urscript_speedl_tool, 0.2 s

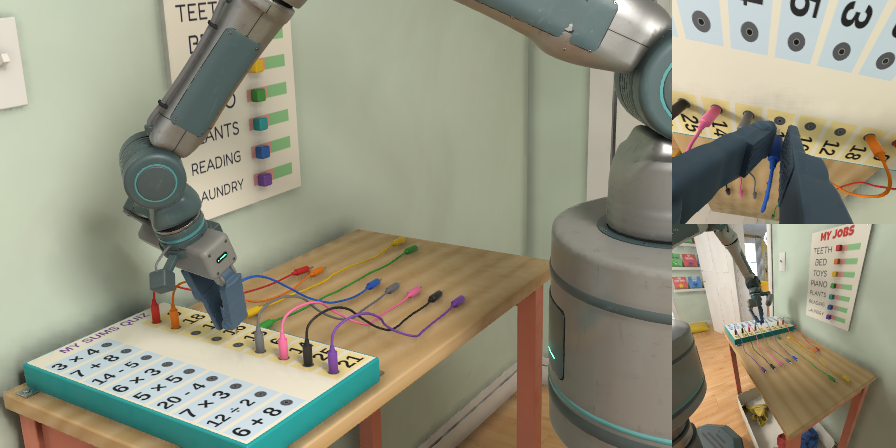R -174 456 1113, 24 92 32, -74 -4 67, 10. Base. Camera 535, -2 29 96, 100 5 0

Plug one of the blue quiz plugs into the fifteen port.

speedl(in_tool([0.014, -0.007, 0.036, 0.03, 0.01, -0.01]), a=5)
rq_move(254)
set_base([0.000, 0.000, 0.00])
